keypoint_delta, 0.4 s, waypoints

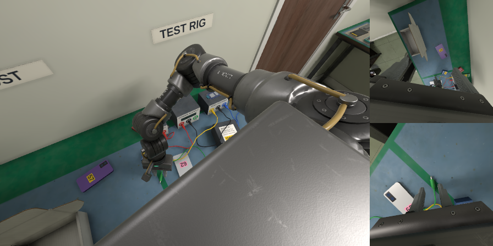R -105 712 208, -1 98 -18, -100 0 8, 33. L -485 289 94, 0 100 0, 4 0 100, 110. Base. Camera 771, 0 84 55, 100 0 0

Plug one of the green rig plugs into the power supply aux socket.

R500507502492499496501498496 L500500500 B500500500
